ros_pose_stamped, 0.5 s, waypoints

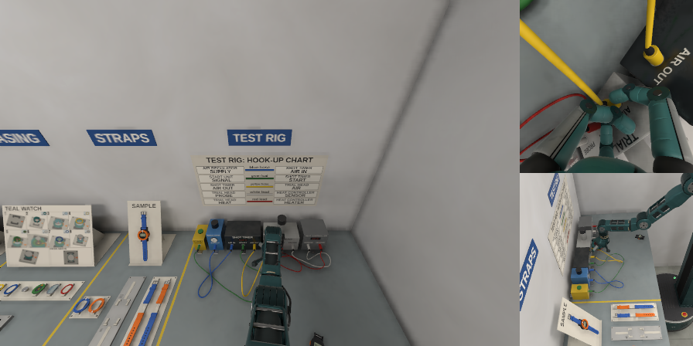R 645 -53 830, 61 2 -79, 79 4 61, 22, tips 0 30 106, 12 7 135, -12 7 135. Base. Head 0 33. Camera 115 -1 1640, 84 0 -54, 0 -100 0
pose: {position: {x: 0.6452, y: -0.0526, z: 0.8298}, orientation: {x: 0.655, y: 0.684, z: 0.228, w: 0.226}}
gripper: {position: 0.0219}
thumb: {thumb_x: 0.0000, thumb_y: 0.0299, thumb_z: 0.1058}
index: {index_x: 0.0118, index_y: 0.0068, index_z: 0.1350}
middle: {middle_x: -0.0123, middle_y: 0.0071, middle_z: 0.1351}
base: {forward: 0.0000, left: 0.0000, turn_left: 0.000}
head: {pan: -0.001, tilt: 0.579}

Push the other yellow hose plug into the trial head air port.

pose: {position: {x: 0.6481, y: -0.0515, z: 0.8307}, orientation: {x: 0.652, y: 0.686, z: 0.229, w: 0.227}}
gripper: {position: 0.0066}
thumb: {thumb_x: 0.0000, thumb_y: 0.0289, thumb_z: 0.1057}
index: {index_x: -0.0008, index_y: -0.0003, index_z: 0.1263}
middle: {middle_x: -0.0004, middle_y: -0.0001, middle_z: 0.1268}
base: {forward: 0.0002, left: 0.0000, turn_left: 0.000}
